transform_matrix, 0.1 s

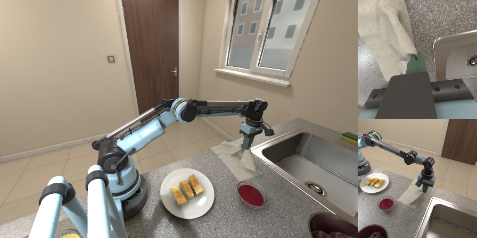R 573 -29 972, 0 0 -100, 100 -2 0, 2. Camera 40 -358 1404, 39 79 -47, 90 -44 0
matrix: 0.017 1.000 -0.004 0.573 1.000 -0.017 -0.003 -0.029 -0.003 -0.004 -1.000 0.972; gripper: 0.002

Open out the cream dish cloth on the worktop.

matrix: 0.017 1.000 0.015 0.585 1.000 -0.017 -0.003 -0.030 -0.003 0.015 -1.000 0.945; gripper: 0.004
